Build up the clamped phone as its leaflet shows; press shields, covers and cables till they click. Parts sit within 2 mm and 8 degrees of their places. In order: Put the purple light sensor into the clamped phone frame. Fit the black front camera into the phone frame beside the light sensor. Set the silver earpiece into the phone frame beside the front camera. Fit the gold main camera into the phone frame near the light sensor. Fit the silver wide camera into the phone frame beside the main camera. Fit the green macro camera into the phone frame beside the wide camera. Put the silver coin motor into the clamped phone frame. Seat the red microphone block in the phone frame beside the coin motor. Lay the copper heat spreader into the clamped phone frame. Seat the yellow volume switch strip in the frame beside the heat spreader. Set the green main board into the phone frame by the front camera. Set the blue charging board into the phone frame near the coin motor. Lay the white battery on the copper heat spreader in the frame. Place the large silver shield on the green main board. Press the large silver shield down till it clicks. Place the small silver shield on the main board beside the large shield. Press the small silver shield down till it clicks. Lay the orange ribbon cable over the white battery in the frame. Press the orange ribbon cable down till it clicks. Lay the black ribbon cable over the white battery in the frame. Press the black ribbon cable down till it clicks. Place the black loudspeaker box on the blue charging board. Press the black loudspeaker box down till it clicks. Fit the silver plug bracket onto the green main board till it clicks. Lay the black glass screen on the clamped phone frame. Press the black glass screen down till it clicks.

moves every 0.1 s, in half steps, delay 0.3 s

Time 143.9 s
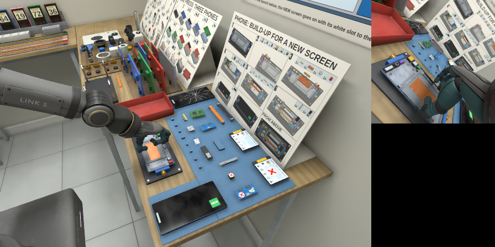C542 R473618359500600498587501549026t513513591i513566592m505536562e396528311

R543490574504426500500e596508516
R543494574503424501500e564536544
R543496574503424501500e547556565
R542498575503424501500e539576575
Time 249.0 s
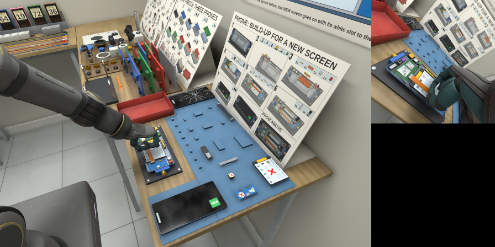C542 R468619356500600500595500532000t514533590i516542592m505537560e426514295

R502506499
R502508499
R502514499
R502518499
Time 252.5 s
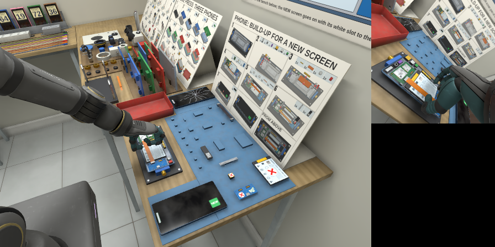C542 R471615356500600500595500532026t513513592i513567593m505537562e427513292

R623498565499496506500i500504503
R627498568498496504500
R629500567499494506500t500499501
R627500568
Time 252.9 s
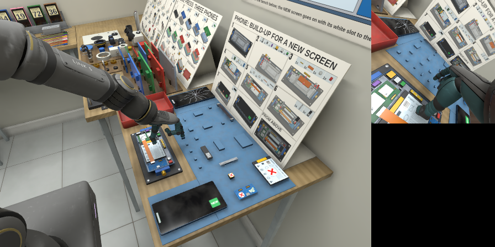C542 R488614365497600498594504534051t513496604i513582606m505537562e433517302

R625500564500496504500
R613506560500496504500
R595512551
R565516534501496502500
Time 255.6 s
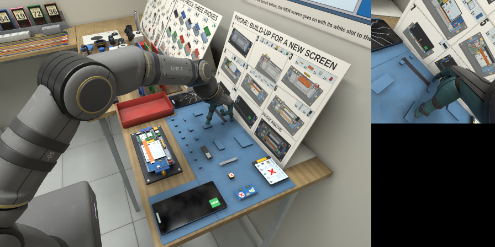C542 R523621391492600497592509538052t513495605i512584605m505537562e459544322

R501508509
R500508500
R496506498
R490502495
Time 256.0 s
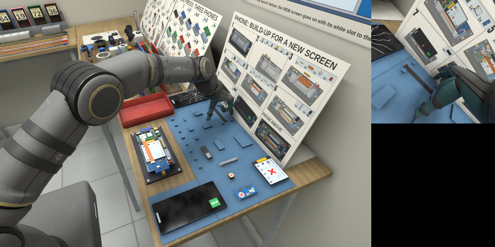C542 R524621395492600497592509538052t513495605i512584605m505537562e459549324

R480500491
R474498489
R468498487
R467498490e485474491
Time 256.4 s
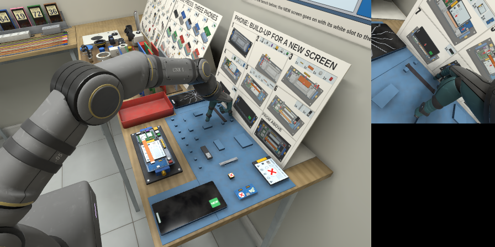C542 R522622395492600497592508538052t513495605i512584605m505537562e458547324

R469498489e487476492
R478498493
R485496495
R494486499
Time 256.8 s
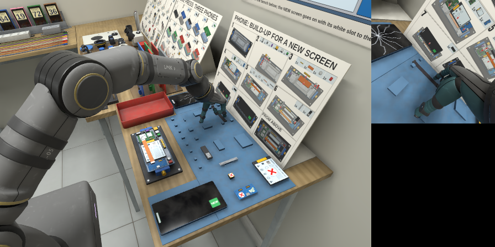C542 R516622393492600497592508538052t513495605i512584605m505537562e456543323

R500476500
R503470501
R503476501
R502486499
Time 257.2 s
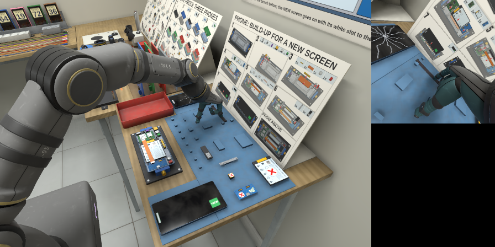C542 R515620393492600497592508538052t513495605i512584605m505537562e454541322

hold
hold
hold
R502498499
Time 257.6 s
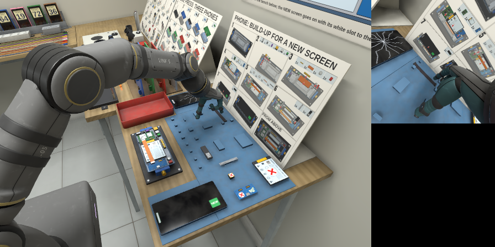C542 R515617393492600497592508538052t513495605i512584605m505537562e454540322

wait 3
Rt500503499i500496498
Rt500507495i500490490
Rt499511489i500489488
Rt500511487i501490488
Rt500510489i501490493
Rt501510494i501490497
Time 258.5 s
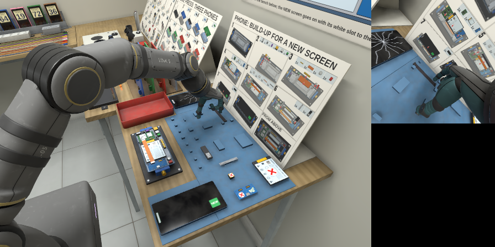C542 R515617394492600497592508538037t513505599i513572596m505537562e454540322

Rt501509497i501490499
Rt501512499i501488500
Ri501495500
Ri501495500
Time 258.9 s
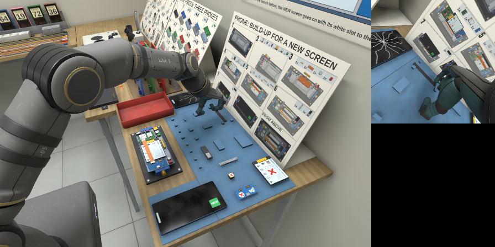C542 R515617393492600497592508538021t514515591i514561591m505537562e454540322

Rt500504500
Rt499495500i500496499
Rt500500499i501492497m500500498
Rt501501500i500499500m500500501
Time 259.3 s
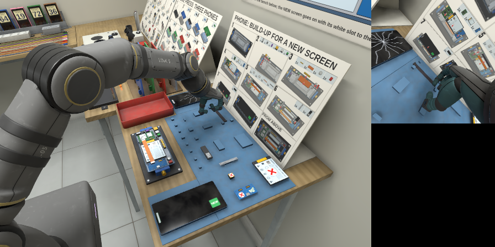C542 R515617394492600497592508538008t514524590i515554592m505537562e454540322

Rt501503500m500500501
Rt500502500
Rt500504498i501496498m500500499
R502500499t500501500i500501500m499500500
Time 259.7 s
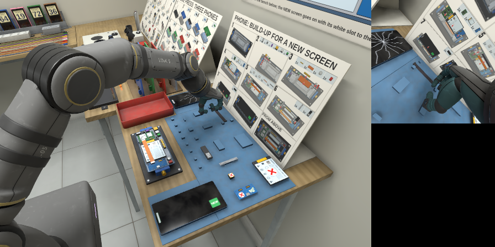C542 R515617394492600497592508538007t515525590i515551591m505537562e454540322

R503500501
R504500502501500497500m500500501
R507502503502502496500
R509502506
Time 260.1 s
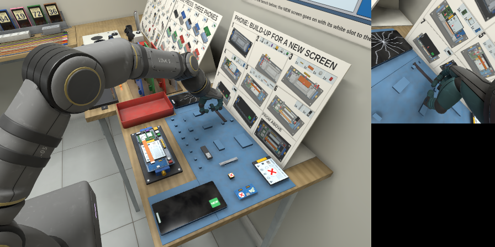C542 R515618394492600497592508538005t515526590i515551591m505537562e454540322

R510506508502502496500
R511506510503500493500
R512508511502502492500
R512508511505502492500
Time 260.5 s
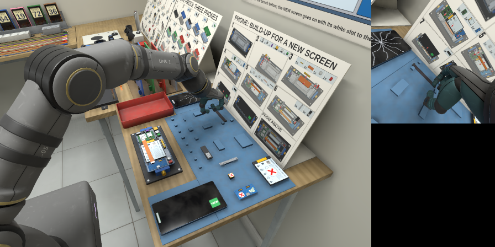C542 R517618395494600498592506538006t515526590i515552591m505537563e454541323

R515508512505502492500
R515510512505502492500
R515510512502502492500
R513510513503502493500
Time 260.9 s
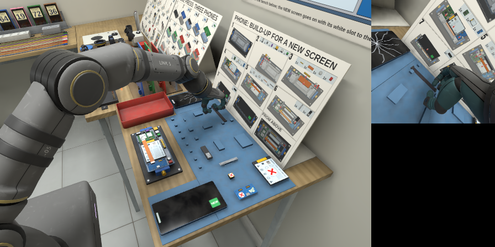C542 R519620397499600500593501537006t515526590i515553591m505537563e454544325

R512510511503502493500
R511508510503502493500
R509506506503502493500
R508504505
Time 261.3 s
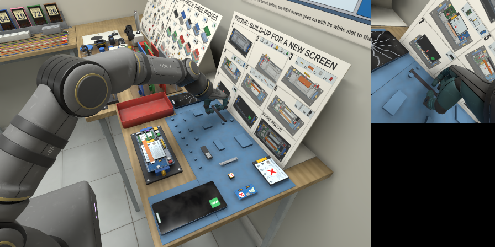C542 R521622399503600501593497536006t515526590i515553591m505537563e454547327

R507502503
R507502503502500499500
hold
hold
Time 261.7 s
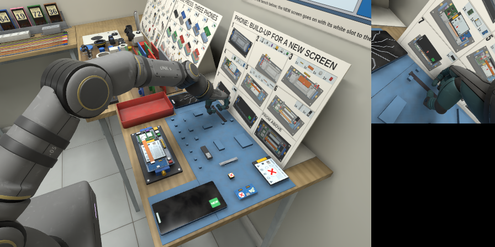C542 R523623401506600502594494535006t515526590i515553591m505537563e454549329

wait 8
R501502502
R502508506
R501514509
R501518509502500499500
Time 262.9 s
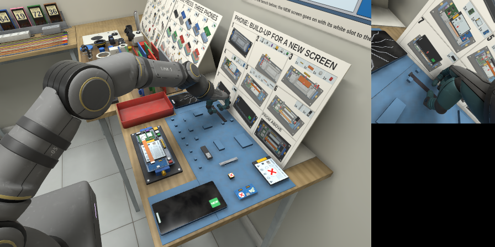C542 R523623401506600503594493535006t515526590i515553591m505537563e454549329

R502518506
R502512503
hold
hold
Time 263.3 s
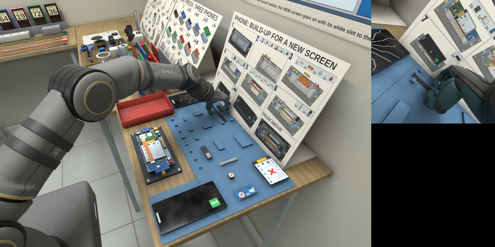C542 R523626403507600503594493535006t515526590i515553591m505537563e454552330

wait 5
R501498497
hold
hold
hold
Rt500505500i500496500
hold
Rt500501500i500499500
Rt500502499i500499499m500500498
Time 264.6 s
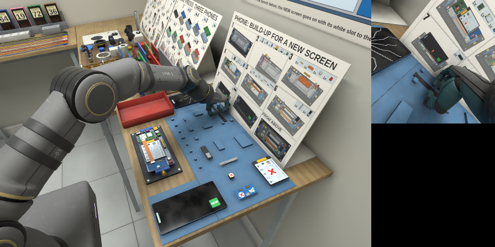C542 R523627403507600503594492535005t515527590i515552591m505537563e454553330

Rt500500501i500498500m500500499
Rt500499500i500499500
Rt500501499i500497499m500500499
Rt500500499i500500501m500500501
Rt500503499i500498499m500500499
Rt500501501i500500501m500500501
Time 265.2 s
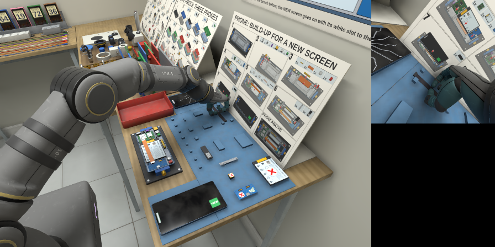C542 R523627403507600503594492535000t515531589i515548591m505537561e454553330

R501494497t500501500i500499499
R501486497t500500501i500500501
R498470497
R497452495
R487446487
R469458470498500501500
R445476448
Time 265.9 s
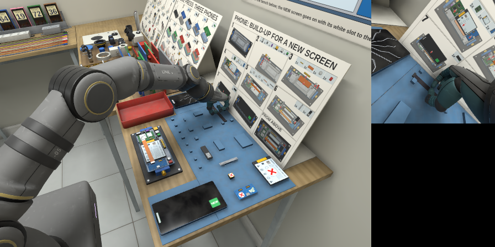C542 R523624403507600503594492535000t515531590i515548592m505537562e454550329

R422490427498500504500
R407496412
R399498406499502506500
R395500404498502504500
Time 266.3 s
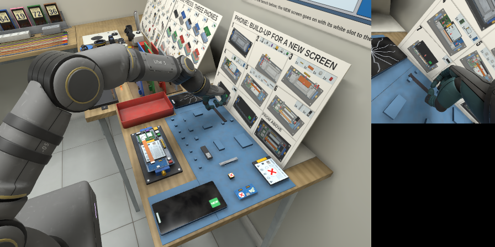C542 R517618397507600503593493535000t515531590i515548592m505537562e447538325

R395500404496502505500
R395500404
R396500403496502505500e453448423
R401500407
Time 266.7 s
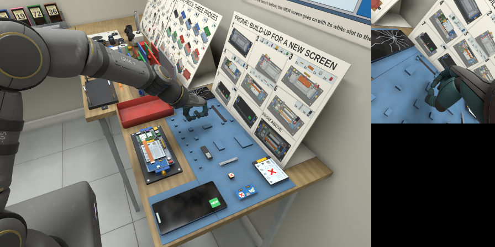C542 R499617382505600502594495534000t515531590i515548592m505537562e433525316

R412500416498502504500
R430500436498500504500
R456500457
R479500478
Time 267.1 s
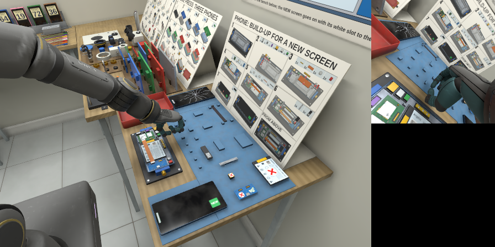C542 R481617366503600501594497534000t515531590i515548592m505537562e426517303

hold
R499500498
hold
hold
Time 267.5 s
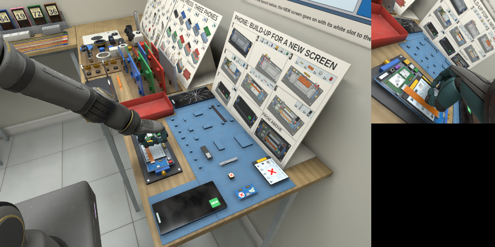C542 R473617358501600500594499534000t515531590i515548592m505537562e425515297

R502500499
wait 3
R507500503t500497500i500503500
R515500509501500502500t500492500i499508500
R541498526499500506500t499487500i498513500
R565496546498498508500
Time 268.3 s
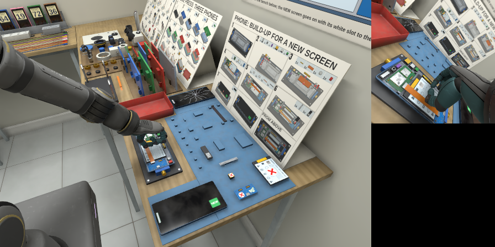C542 R473618359501600500594499534000t515531590i515548592m505537562e425515297

R595496565495498510500
R611498578496496512500
R619498585496496512500
R623498587496496512500
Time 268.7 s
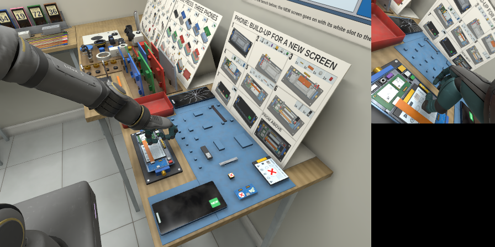C542 R482617365497600499594503534017t514519590i514560592m505537562e428518304

R622498585496496512500
R621502584497496514500
R609514577497496514500
R595526565498496511500
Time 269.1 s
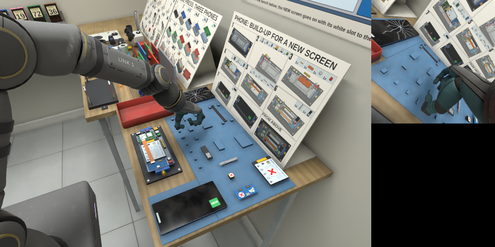C542 R503617380489599495593512536018t514518590i514561592m505537562e444528316

R565532546
R538526525
R517516511500500500500
hold
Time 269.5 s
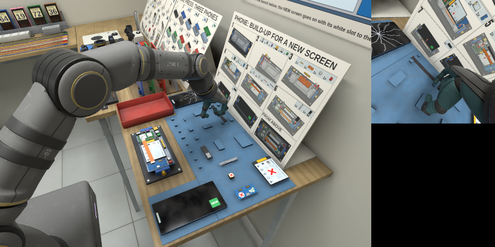C542 R520621392482598492591520538018t514518590i514561592m505537562e459547324

hold
hold
hold
hold
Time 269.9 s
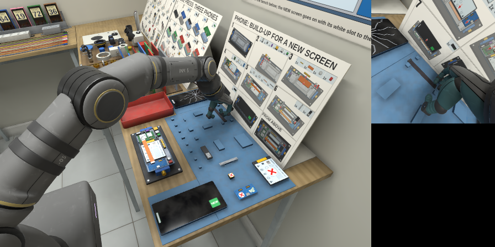C542 R522623393482598492591520538018t514518590i514561592m505537562e460551325

hold
R501502497
R502506499
R502512499
R502516499
R501512497
R501506494
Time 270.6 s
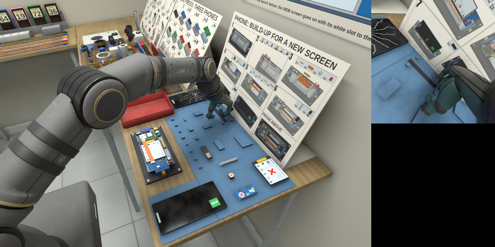C542 R522624393482598492591520538018t514518590i514561592m505537562e460552325

R503500491
R506498484
R507498478
R508500476
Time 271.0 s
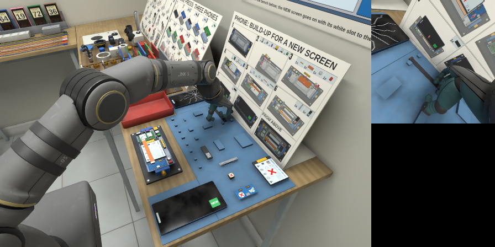C542 R522626393482598492591520538018t514518590i514561592m505537562e461552325

R510500475
R511500474
R513500472
R510502479
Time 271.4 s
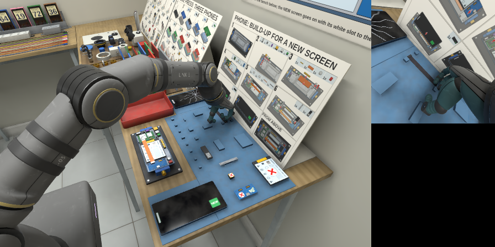C542 R523626390482598492590519538018t514518590i514560592m505537562e461549324

R506500484
Ri500501500
R501494494
R502490499
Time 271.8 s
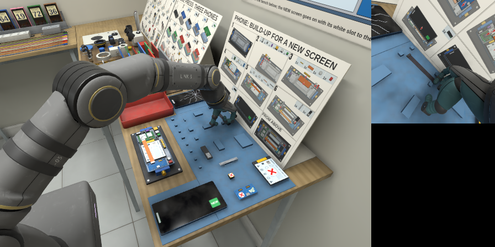C542 R525626386482598492591519538018t514518590i514560591m505537562e461547322

R500484500
R500482500
R500486500
hold
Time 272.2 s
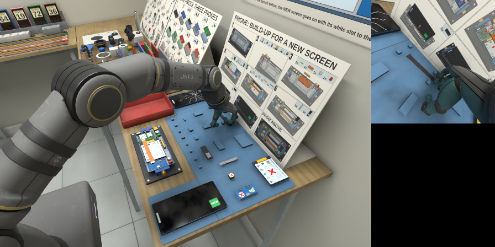C542 R525625385482598492591520538018t514518590i514561591m505537562e461547321

hold
hold
R503498498502500496500t500503500i500497500
R505498497505500492500t501505500i501495500
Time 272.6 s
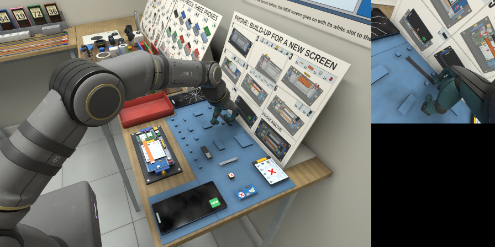C542 R525623386482598492591520538018t514518590i514561591m505537562e461546321

R513500494507502481500
R518500491510504472500i501495500
R522500490515506464500t500502500i500496500
R522498490515506464500
R518498491513504472500t500502500i500498500
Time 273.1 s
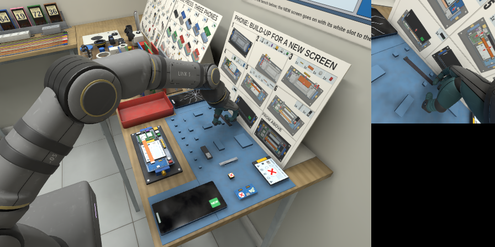C542 R527623385494600497593507537011t515523591i515555591m505537562e458543321

R511498495508502483500i500500501
R507498496t500501499i500497499m500500499
Rt500501500i500499500m500500501
Ri500498499m499500500
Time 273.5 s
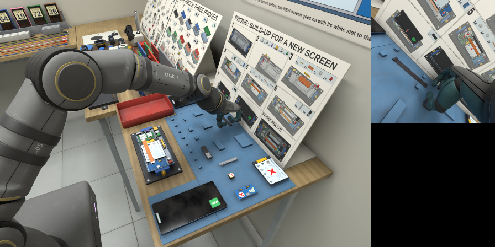C542 R530623384509600504593490535008t514525591i515553592m505537562e452541324

Rt500502499i500498499m500500498
Rt500501500i500501500m500500501
Rm500500501
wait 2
R499500506
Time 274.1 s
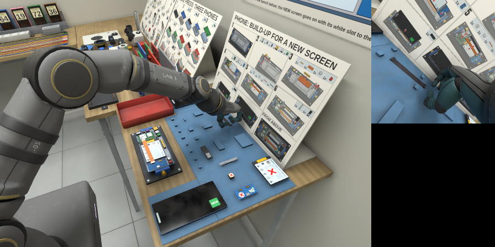C542 R531623384510599504593489534006t514526590i515553591m505537563e451541325

R495500515
R485500539500498500500
R475500561500496500500
R468500583500494500500
R467502593500494500500
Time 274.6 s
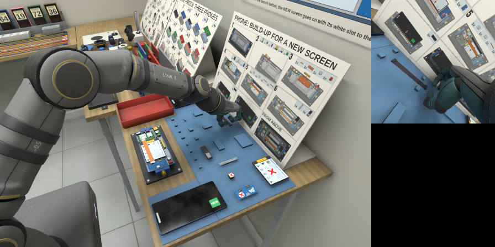C542 R530623387510599504593489535006t514526590i515553591m505537563e451542326

R467504588500494500500
R471506573
R483512547500496500500
R492516524
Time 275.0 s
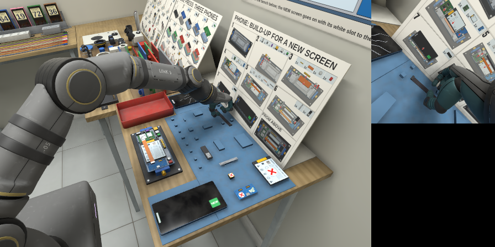C542 R524624404510599504592490538006t514526590i515553591m505537563e451550331

R498516508
R500510500
R499506498
R501502497
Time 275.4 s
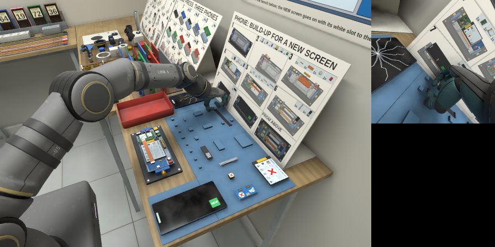C542 R522626409510599504591490539006t514526590i515553591m505537563e451556334

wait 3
Rt500505500i500495500
hold
Rt501500500i500499500
Rt500502499i500498499m500500498
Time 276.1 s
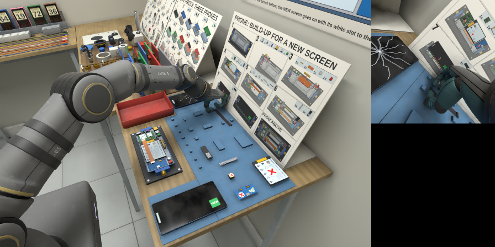C542 R522627408510599504591490540006t514526590i515553591m505537563e451557334

Rm500500497
Rt500503499
Ri500498499m500500497
Rm500500497
